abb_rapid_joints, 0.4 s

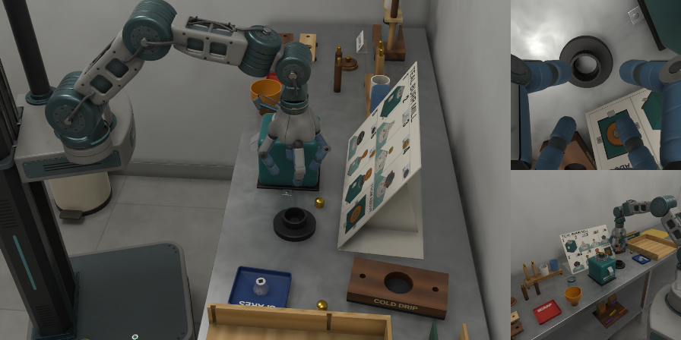R joints 82 -66 38 73 0 69 -13, 536 -299 168, 1 0 -100, 100 -5 1, 69, tips 0 -44 157, 44 0 158, 0 44 158, -44 0 158. Torso joints 583. Base. Camera 288 -1358 1057, 11 76 -64, 98 -17 -3
MoveAbsJ [82.1,-65.6,38.2,72.8,0.0,68.6,-13.4], vmax, fine, tool0;
g_MoveTo 68.5;
Set_thumb [0.0,-43.8,157.3];
Set_index [43.9,0.0,157.9];
Set_middle [0.0,43.8,157.7];
Set_ring [-44.1,0.0,157.9];
Set_torso [583.1];
Set_base [0.0,0.0,0.0];

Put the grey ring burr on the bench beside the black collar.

MoveAbsJ [73.6,-67.2,29.0,73.8,-0.3,77.1,32.8], vmax, fine, tool0;
g_MoveTo 68.9;
Set_thumb [0.0,-43.9,157.3];
Set_index [44.7,0.0,157.8];
Set_middle [0.0,44.4,157.7];
Set_ring [-43.6,0.0,157.9];
Set_base [-0.1,0.0,0.0];
